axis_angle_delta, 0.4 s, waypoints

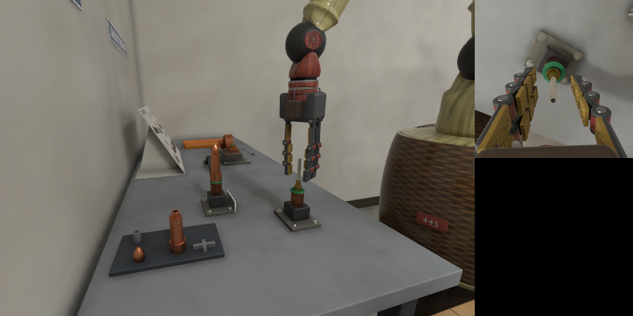R 432 -205 138, -3 -1 -100, 25 -97 0, 44. Base. Camera 843 177 311, -51 -82 -26, -85 53 -1

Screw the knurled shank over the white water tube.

position: 2.5 -0.2 7.9
base: 0.0 0.1 0.0
